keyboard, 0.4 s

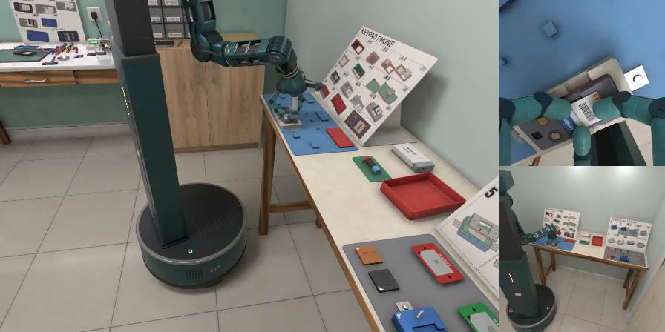R 146 463 934, 0 100 1, -77 1 -64, 25, tips 0 -21 138, 18 11 138, -18 10 138. Base. Camera 482, 1 59 81, 100 -2 0

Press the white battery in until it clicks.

> d8 r22 s6 e3 z45 thumb 0 -20 8 index 18 10 10 middle -19 10 10
